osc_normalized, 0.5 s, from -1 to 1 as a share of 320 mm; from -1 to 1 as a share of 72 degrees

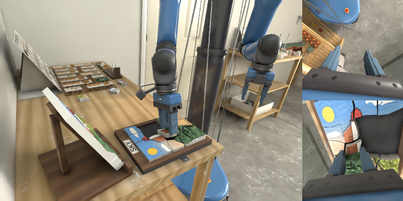R 548 -23 54, 14 21 -97, -54 -80 -26, 38. L 218 235 91, 0 0 -100, 0 100 0, 60. Base. Camera 1062 122 416, -83 -35 -44, -41 91 5

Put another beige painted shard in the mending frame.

[0.004, 0.006, -0.031, 0.004, -0.005, -0.001, 1.00, 0.000, 0.000, 0.000, 0.000, 0.000, 0.000, -0.27, 0.000, 0.000, 0.000]
